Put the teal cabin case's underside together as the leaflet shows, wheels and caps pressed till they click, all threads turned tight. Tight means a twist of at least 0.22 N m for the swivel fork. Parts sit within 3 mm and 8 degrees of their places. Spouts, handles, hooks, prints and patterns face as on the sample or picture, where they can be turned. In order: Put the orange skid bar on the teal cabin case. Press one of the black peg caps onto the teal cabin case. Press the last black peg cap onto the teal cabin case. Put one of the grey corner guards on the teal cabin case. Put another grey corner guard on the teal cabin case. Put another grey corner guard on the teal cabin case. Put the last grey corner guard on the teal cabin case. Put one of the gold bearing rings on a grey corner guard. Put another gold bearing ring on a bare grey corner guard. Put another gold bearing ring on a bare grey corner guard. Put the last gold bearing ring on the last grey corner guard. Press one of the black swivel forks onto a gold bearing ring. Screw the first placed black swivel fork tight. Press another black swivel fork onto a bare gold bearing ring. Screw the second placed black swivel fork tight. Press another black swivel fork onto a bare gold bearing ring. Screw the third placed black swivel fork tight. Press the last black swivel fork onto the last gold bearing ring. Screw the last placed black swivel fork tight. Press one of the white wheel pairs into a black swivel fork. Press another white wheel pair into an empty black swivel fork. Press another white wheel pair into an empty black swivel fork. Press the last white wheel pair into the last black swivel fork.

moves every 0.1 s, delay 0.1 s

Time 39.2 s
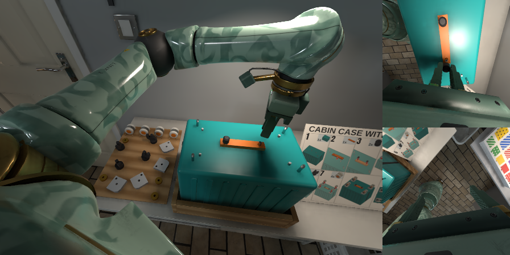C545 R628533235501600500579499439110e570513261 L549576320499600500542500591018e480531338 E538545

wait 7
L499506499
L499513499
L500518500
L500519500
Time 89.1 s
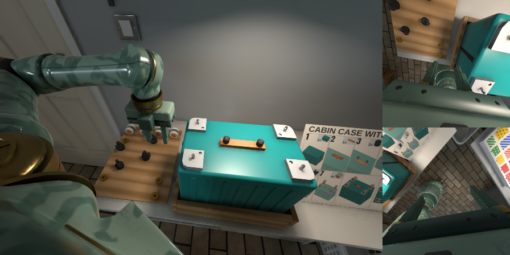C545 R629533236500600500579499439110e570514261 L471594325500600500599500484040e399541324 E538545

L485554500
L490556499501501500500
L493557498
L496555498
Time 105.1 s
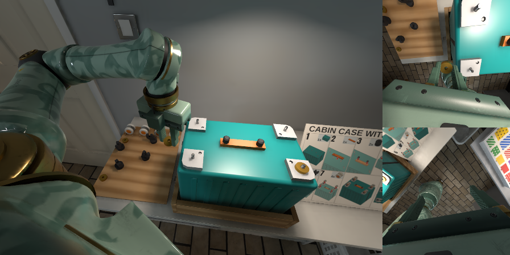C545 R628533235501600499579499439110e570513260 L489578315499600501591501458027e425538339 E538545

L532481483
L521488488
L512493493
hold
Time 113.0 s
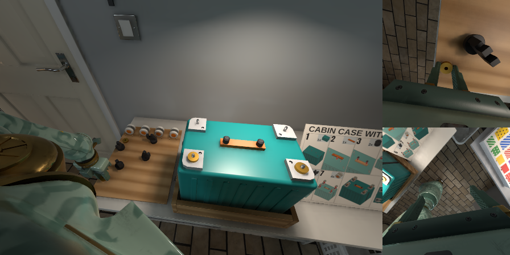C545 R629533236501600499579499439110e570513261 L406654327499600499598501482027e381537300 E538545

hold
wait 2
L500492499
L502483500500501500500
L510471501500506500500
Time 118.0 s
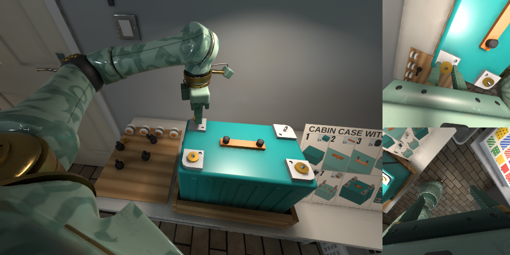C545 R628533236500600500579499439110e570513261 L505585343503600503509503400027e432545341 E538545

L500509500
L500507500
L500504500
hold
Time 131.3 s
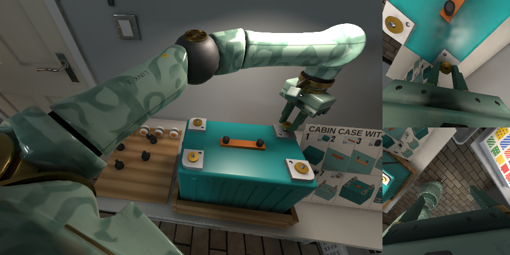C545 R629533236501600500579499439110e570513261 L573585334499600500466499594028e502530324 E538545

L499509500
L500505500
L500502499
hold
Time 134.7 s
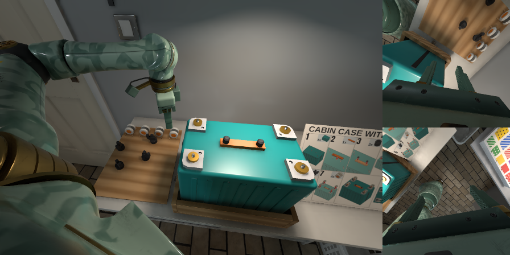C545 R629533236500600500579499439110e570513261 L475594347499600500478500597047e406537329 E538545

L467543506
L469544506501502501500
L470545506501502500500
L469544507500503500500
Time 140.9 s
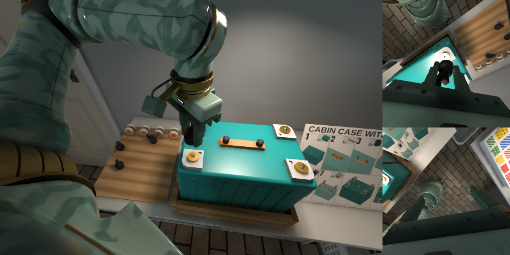C545 R628533236501600499579499439110e570513261 L501569309500600501438499579034e435517338 E538545

hold
hold
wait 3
L500506500
L500514500
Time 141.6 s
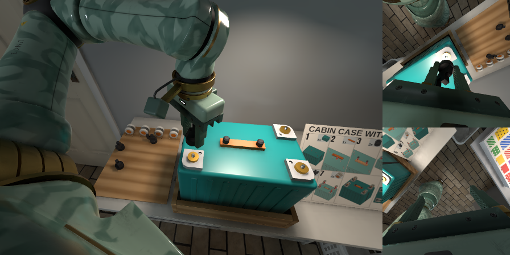C545 R629533236501600500579499439110e570513261 L501569309500600501438499579034e435517338 E538545

L500525500
L499532500500499500500
L499528500
L500518499
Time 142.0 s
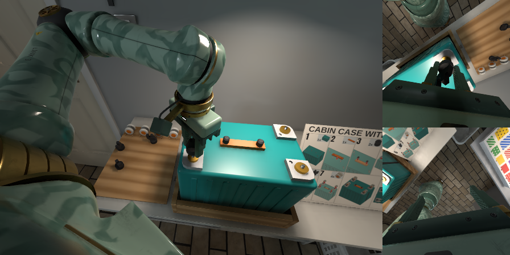C545 R628533236500600499579499439110e570513260 L501581309500600501438499578034e436524340 E538545

L500511499
L499507499
L499504500
hold
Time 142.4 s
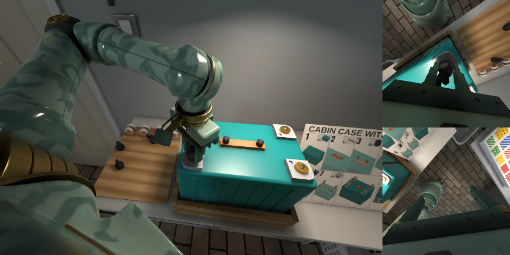C545 R629533236501600500579499439110e570513261 L501585309500600501438499578034e436526341 E538545

hold
L500500500500523499500
L500500500500545499500
L500500500500556500500
L500499500500553500534
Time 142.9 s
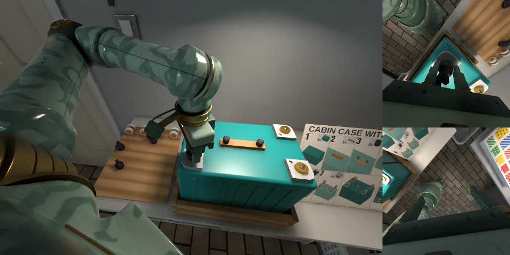C545 R628533236500600500579499439110e570513261 L501585309500600501483499599034e436529342 E538545

L500499500500535500500
L500500500500514500500
L500500499
L500498499
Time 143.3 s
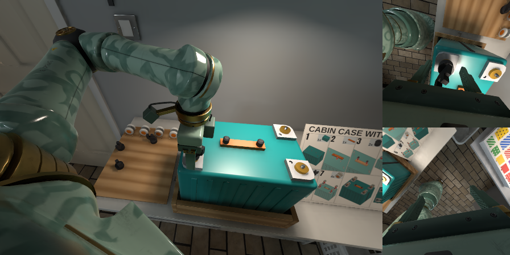C545 R629533236501600500579499439110e570513261 L501585309500600501515499599068e436531342 E538545

L503491496497500503500
L506484493495499506500
L511482488494496508500
L515486483495493508500
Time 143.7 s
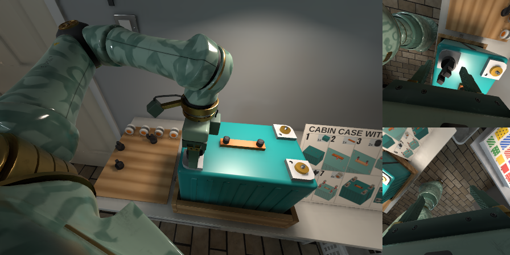C545 R629533236501600499579499439110e570513261 L503580306493600495512506599068e443526342 E538545

L514492478497492505500
L510497475499491502500
L501499475500491501500
L492500477501492500500
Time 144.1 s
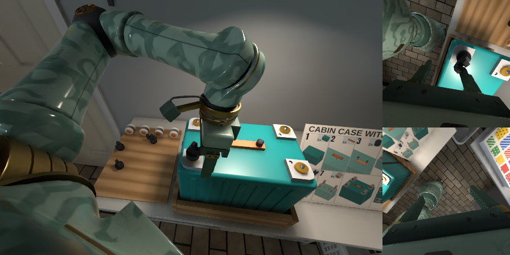C545 R628533236501600499579499439110e570513261 L508578298489599492501509600069e452522342 E538545

L484500482501492500500
L479500490500491501500
L477500501500491501500
L479500510500491501500
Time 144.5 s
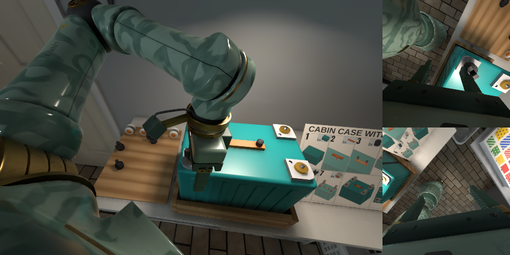C545 R628533236500600500579499439110e570513261 L501578293489599491489507599068e451519341 E538545

L485500518501491501500
L492500523501491501500
L503500526501492501500
L512500525501492501500
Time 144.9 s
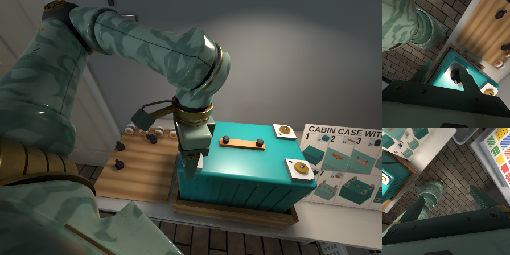C545 R629533236500600500579499439110e570513261 L497578301489599491475507597067e439521340 E538545

L521500520502492501500
L527501512502491501500
L529501500501491501500e530497502
L527500490501492500500e530498501
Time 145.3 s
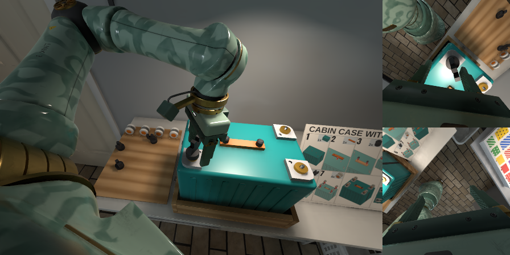C545 R629533236501600499579499439110e570514260 L507579306488599491463504593068e447520341 E538545

L520500482501492500500
L512500477501492500500
L502499476501491500500
L492499477501491500500
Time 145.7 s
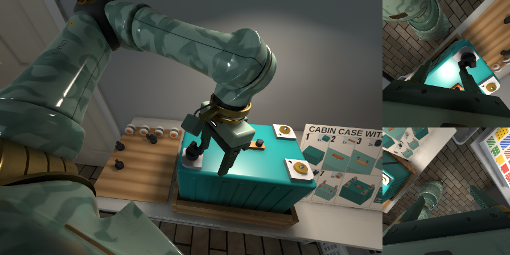C545 R628533236501600499579499439110e570513260 L512579298489599492452502588068e456517340 E538545

L483500483501492501500
L478500491501492501500
L477500502500491501500
L479500511500491501500
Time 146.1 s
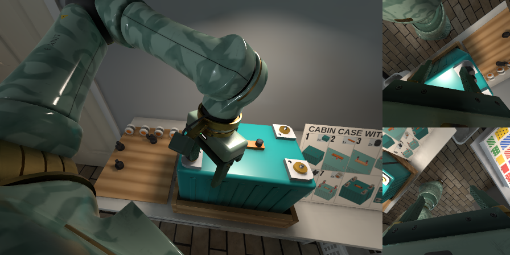C545 R629533236500600500579499439110e570513261 L505579295489599492442501581068e451515340 E538545

L484500519501491501500
L492500525501492501500
L502500527501492501500
L510500526501491501500
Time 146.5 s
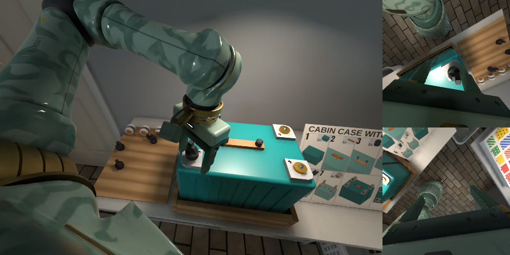C545 R629533236500600500579499439110e570513261 L501579302489599491433500575067e443516340 E538545

L520500521501491501500
L526500514502492501500
L528500501502492501500
L526500492501492500500
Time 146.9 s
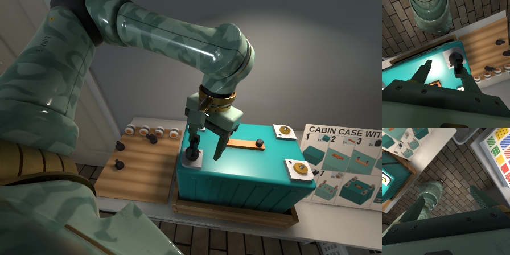C545 R629533236501600499579499439110e570513260 L510579309488599491423497564069e449515340 E538545

L519500484501492500500
L511500479501491500500
L501500476501491501500
L492500478501491501500
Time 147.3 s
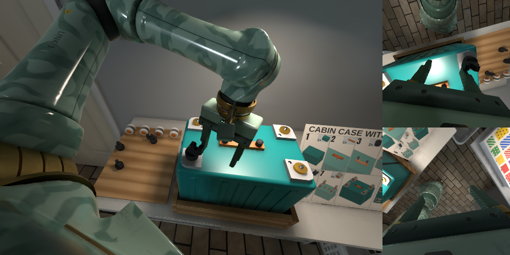C545 R628533236501600499579499439110e570513260 L516579303489599492417496556068e457512338 E538545

L483500484501492500500e492497499
L478500492501492500500
L476500502500491501500
L477500511500491501500
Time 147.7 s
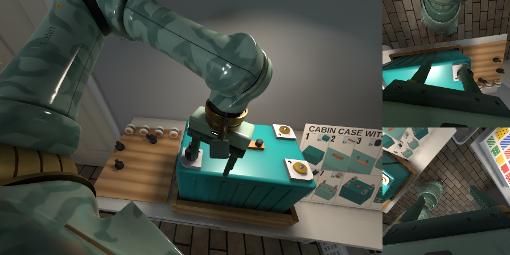C545 R628533235500600500579499439110e570513260 L508579298489599492410494543068e452510338 E538545

L482500520501492501500
L489500526501492501500
L500500527501491502500
L509500529501491501500
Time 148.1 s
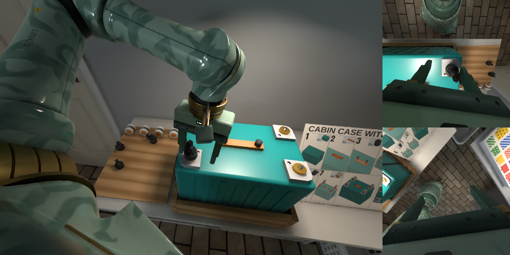C545 R628533236500600500579499439110e570513261 L503579306489599491406493533068e444512338 E538545

L516500522501492501500
L517500514501493501500
L513500506501495501500
L507500500501498499500
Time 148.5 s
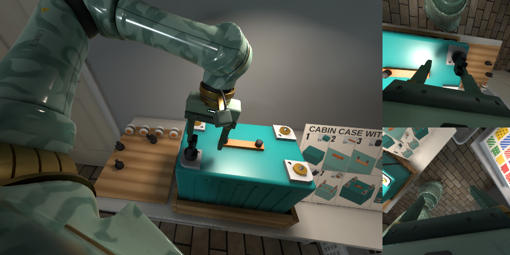C545 R628533235501600500579499439110e570513261 L509579314488599491403491522068e447511338 E538545

L490503492503500496500
L475508485505500494500
L474513486507500493500
L483514491506500493500
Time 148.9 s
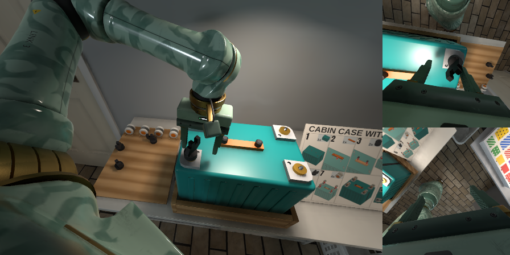C545 R628533235501600500579499439110e570513261 L503583310496600497402496521068e439513338 E538545

L493510495504500496500
hold
L500500499500500500500
hold
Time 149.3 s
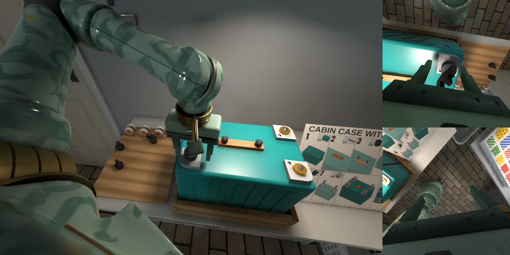C545 R628533235500600500579499439110e570513260 L501585309499600501402499521068e437515338 E538545

hold
L500500500500500500460
L500500500500500500460
L500499500500500500460
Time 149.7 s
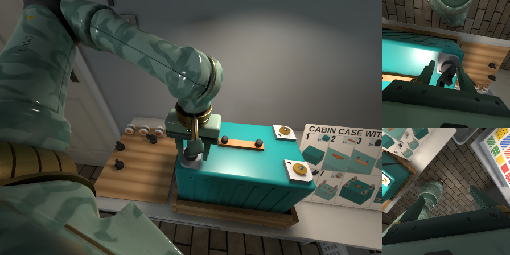C545 R628533235501600500579499439110e570513260 L501585309499600501402499521039e437515338 E538545

L500499500500500500490
L500499500500500500490
L500499500500500500490
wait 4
L500499500500519500500
L500499500500538500500
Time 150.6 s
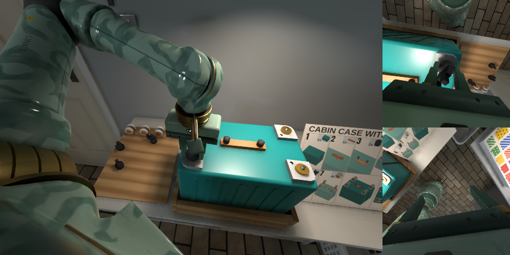C545 R628533235501600500579499439110e570513261 L501585309499600501405499530034e436516338 E538545

L500499500500546500500
L500499500500546500500
L500499500500540500500
L500499500500533500500
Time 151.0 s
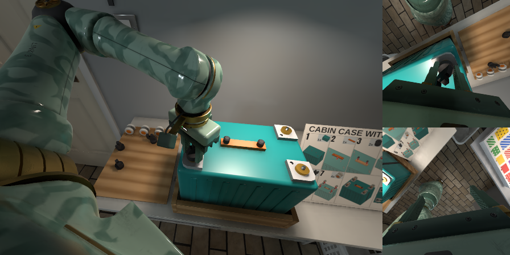C545 R628533235501600500579499439110e570513260 L501585309499600501440499580034e436520340 E538545

L500499500500523500500
L500499500500516500500
L500499500500509500500
hold
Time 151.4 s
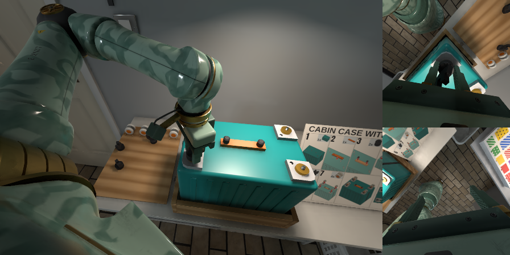C545 R628533235501600500579499439110e570513260 L501585309499600501460499592034e436522340 E538545

hold
L499499499500502500514
hold
hold
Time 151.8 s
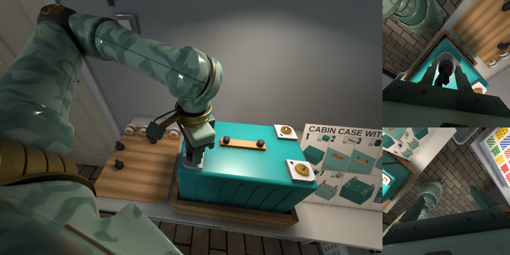C545 R628533235500600499579499439110e570513260 L501585309499600501462499592048e436522340 E538545

L500500500
hold
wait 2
L500493499
L500484499
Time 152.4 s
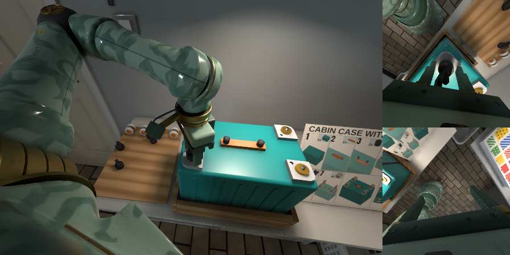C545 R628533235501600499579499439110e570513260 L501585309499600501462499593048e436522340 E538545

L499470500
L495463502500501500500
L480477510500504500500
L464498518500507500500
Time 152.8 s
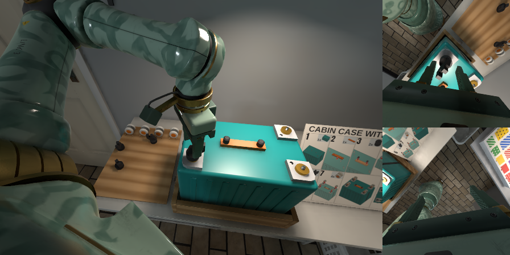C545 R628533235500600500579499439110e570513261 L500575310499600501463499593048e434516338 E538545

L455514523500508500500
L455521523500507500500
L458527521500507501500
L459531519500507501500
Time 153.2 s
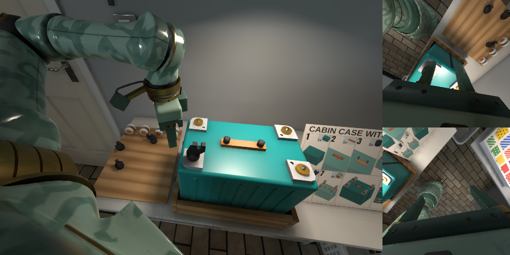C545 R628533235500600499579499439110e570513260 L482579319500600500473500596048e408530330 E538545

L461533518501507501500
L462535518501507501500
L463538516501507501500
L464539514500507500500
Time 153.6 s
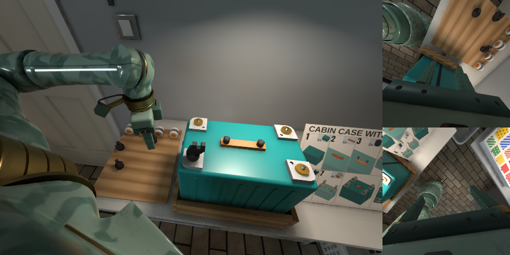C545 R628533235500600500579499439110e570513260 L466593327499600500483500599048e393540317 E538545

L462538512500508500500
L462537512501508500500
L461536512501507501500e482511468
L460534511501507501500e485513469
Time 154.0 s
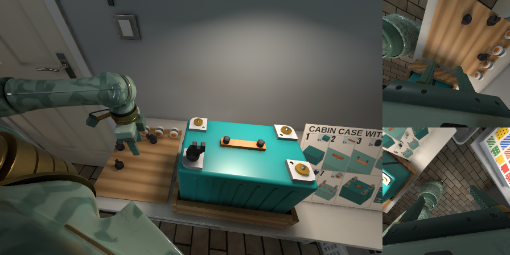C545 R628533235500600500579499439110e570513260 L452607331499600499493501600048e385544307 E538545

L459533511501507500500
L458533511501507500500
L459532512500507500500
L460532512500508500500e496508484
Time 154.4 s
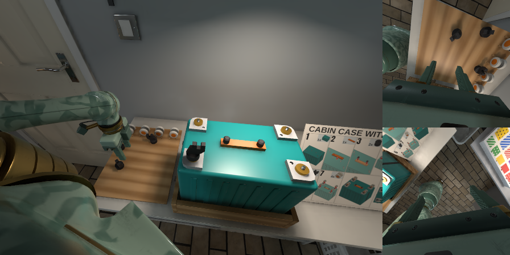C545 R628533236500600500579499439110e570513261 L433623337499600500505501600048e378549293 E538545

L465530511500508500500e497503491
L473526509501506501500e500494502
L483518506501504501500e500491505
L493510503501503500500e501493506
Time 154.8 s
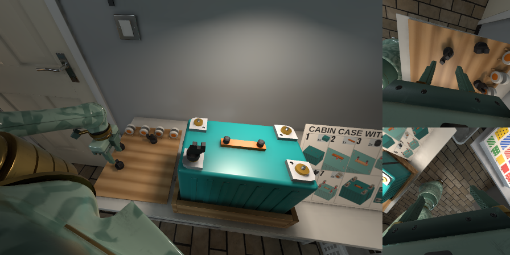C545 R629533236501600500579499439110e570513261 L419635341498600499514501599048e378548292 E538545

L498505500
L500501500
hold
hold
